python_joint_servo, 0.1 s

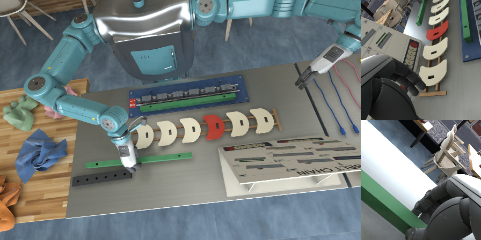R joints 105 29 -94 95 56 -74 74, 621 -106 49, 0 0 -100, 100 -3 0, 15, tips 15 32 124, 24 61 126, 7 62 125. L joints 67 88 -31 69 116 -98 -67, 416 572 154, 0 0 -100, -58 81 0, 56, tips 15 -11 124, 21 -82 126, 4 -83 125. Torso joints 204. Base. Camera 751 121 736, -38 -5 -93, 11 99 -10
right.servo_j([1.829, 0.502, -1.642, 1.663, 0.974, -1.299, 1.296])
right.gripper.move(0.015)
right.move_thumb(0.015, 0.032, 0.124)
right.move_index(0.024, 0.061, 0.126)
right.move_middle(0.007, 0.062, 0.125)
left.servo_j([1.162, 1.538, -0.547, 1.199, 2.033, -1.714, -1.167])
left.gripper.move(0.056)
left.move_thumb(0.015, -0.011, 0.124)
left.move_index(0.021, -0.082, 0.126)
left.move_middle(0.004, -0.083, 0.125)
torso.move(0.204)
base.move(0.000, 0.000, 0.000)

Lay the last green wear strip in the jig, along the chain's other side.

right.servo_j([1.905, 0.537, -1.629, 1.770, 1.035, -1.369, 1.332])
right.gripper.move(0.000)
right.move_thumb(0.017, 0.048, 0.118)
right.move_index(0.022, 0.051, 0.123)
right.move_middle(0.006, 0.055, 0.122)
left.servo_j([1.163, 1.538, -0.547, 1.199, 2.032, -1.714, -1.165])
